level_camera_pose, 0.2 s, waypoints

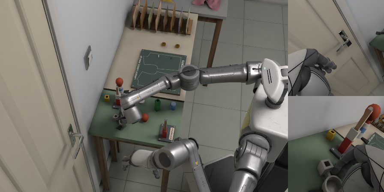R -102 1557 1039, -14 99 -2, -14 0 99, 45, tips 14 20 134, 25 82 135, 7 82 135, -11 43 72. L 4 1192 582, 0 100 0, 92 0 -38, 104, tips 9 10 133, 25 -112 135, 6 -113 135, -11 -113 131. Base. Camera 1566, 1 79 61, 100 -1 0
R474889510486599498486500599045t500500500i500500500m500500500r500500500 L501798396500600500592500462104t500500500i500500500m500500500r500500500 B500500500

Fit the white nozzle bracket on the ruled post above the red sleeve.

R475890510486599498486500599038t501504500i500495500m500495500
